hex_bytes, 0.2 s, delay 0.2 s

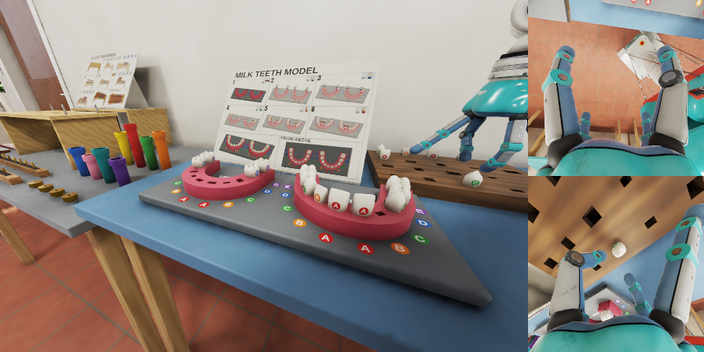R 382 97 303, 0 100 0, -33 0 -95, 39, tips 0 -26 123, 94 0 110, 0 26 124, -94 0 110. L -229 -116 139, 0 100 0, 88 0 48, 126, tips 0 73 123, 73 0 123, 0 -73 123, -73 0 123. Base. Head -29 23. Camera 975, 0 39 92, 100 0 0

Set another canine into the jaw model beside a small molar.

80F8028077FE7FA809B0E800800800800800800800800800800800800800800800800800800000800800800800800800800800800800800800800800800800800
